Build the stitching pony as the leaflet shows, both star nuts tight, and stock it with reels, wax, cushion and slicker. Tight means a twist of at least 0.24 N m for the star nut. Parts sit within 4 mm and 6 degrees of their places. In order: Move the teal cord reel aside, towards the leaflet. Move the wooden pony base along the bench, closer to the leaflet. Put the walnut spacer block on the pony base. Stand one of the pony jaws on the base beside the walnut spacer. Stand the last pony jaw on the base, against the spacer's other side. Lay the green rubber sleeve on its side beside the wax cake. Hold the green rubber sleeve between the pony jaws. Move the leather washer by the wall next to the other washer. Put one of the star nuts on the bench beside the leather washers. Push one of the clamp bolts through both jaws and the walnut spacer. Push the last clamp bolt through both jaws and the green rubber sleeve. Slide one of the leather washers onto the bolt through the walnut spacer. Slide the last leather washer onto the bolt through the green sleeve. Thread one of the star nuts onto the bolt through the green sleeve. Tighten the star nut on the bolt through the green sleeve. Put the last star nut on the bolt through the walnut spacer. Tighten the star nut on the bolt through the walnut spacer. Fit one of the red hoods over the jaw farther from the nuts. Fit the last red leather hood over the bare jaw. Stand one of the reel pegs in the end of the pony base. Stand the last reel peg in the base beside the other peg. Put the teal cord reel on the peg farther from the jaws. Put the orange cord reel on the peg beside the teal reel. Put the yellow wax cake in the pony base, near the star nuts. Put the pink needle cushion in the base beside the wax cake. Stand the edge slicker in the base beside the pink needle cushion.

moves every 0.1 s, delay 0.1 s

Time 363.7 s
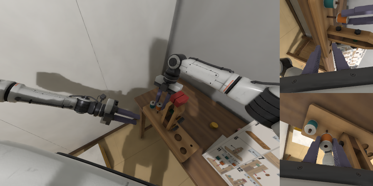C546 R531619333483597480575500434034e585550285 L500618312590544495544413525033e385540295 E515547

R500505500
R500505500
R500505500
R500506500
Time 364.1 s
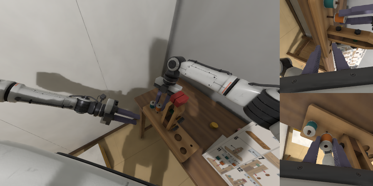C546 R531621333483597480575500434034e584551284 L500618312590544495544413525033e385540295 E515547

R500506500
R500505500
R500505500
R500506500
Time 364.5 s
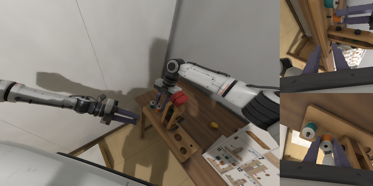C546 R531624333483597480575500434034e584553284 L500618312590544495544414525033e385540295 E515547

R500506500
R500505500
R500505500
R500505500
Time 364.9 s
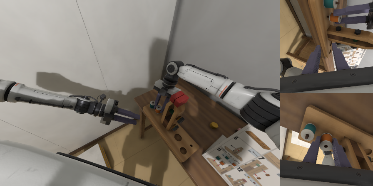C546 R531627333483597480575500434034e584554284 L500618312590544495544414525033e385540295 E515547

R500506500
R500506500
R500505500
R500504500
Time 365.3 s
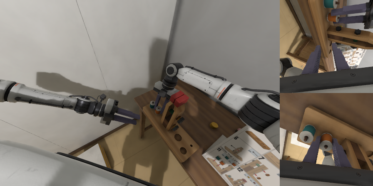C546 R531629333483597480575500434034e583555284 L500618312590544495544414525033e385540295 E515547

R500503500
R500502500
hold
hold
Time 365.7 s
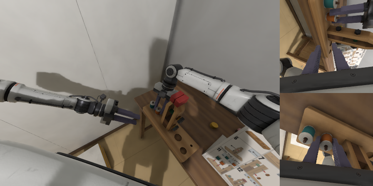C546 R531630333483597480575500434034e583556284 L500618312590544496544413525033e385540295 E515547

R500500500500500500510
hold
hold
hold
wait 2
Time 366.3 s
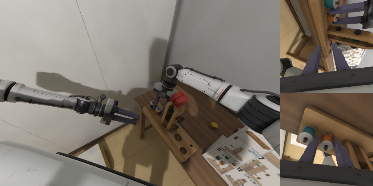C546 R531630333483597480575500434044e583556284 L500618312590544495544414525033e385540295 E515547

R500497501
R502491502
R505481504e503486502
R509470505
R521465503501501498500
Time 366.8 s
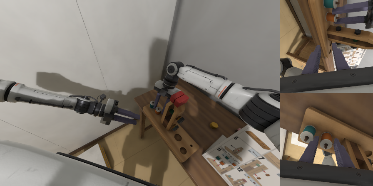C546 R532626334483597480575500434044e584553284 L500618312590544495544413525033e385540295 E515547

R538467499501503496500
R550472496502504495500
R555476494502504494500
R557482493503505491500e533484482
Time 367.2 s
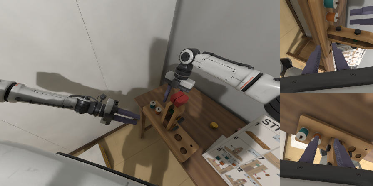C546 R547612334487598484572498431044e595545281 L500618312590544495544413525033e386540295 E515547

R559489493506508488500e533485479
R562498491508510485500e534489474
R563505491510512483500
R562512490512514482500
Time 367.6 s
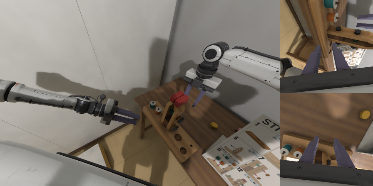C546 R573607331503600493563493423044e610539271 L500618312590544496544413525033e386540295 E515547

R560517488512514481500
R555523485512513481500
R549529481512512483500e517507477
R539534477510510486500e515511477
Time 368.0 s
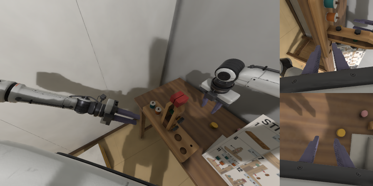C546 R599614325531595508543494410044e621541259 L500618312590544495544413525033e386540296 E515547

R526536475507507490500e511516481
R515533479505504494500e507515486
R507522487e503509493
R502511494501501499500
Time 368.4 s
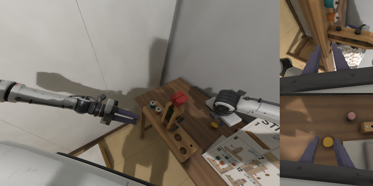C546 R612629316547587516532500405044e626547250 L500618312590544495544414525033e385540295 E515547

R501504498
hold
R500500500
hold
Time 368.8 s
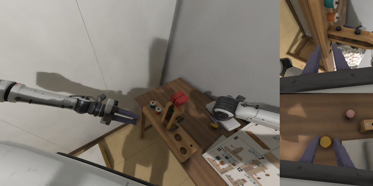C546 R613632314548586516531500405044e627548250 L500618312590544495544413525033e385540295 E515547

R500503500500500500505
R500508500
R500512501
R500514501
R500511500500499500500
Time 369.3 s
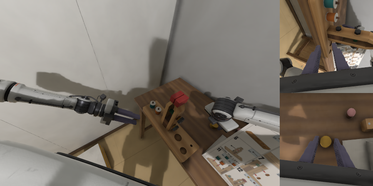C546 R613635314548586516531500405049e626549250 L500618312590544496544414525033e385540295 E515547

hold
R500501500
hold
hold
hold
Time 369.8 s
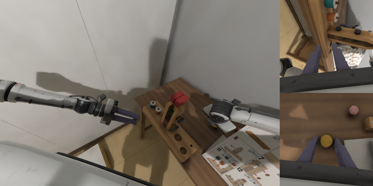C546 R613638314548586516532500405049e626551250 L500618312590544495544413525033e385540295 E515547

hold
R500500500500500500460
R500500500500500500460
R500500500500500500460
hold
R500500500500500500460
R500500500500500500490
R500496500500500500490
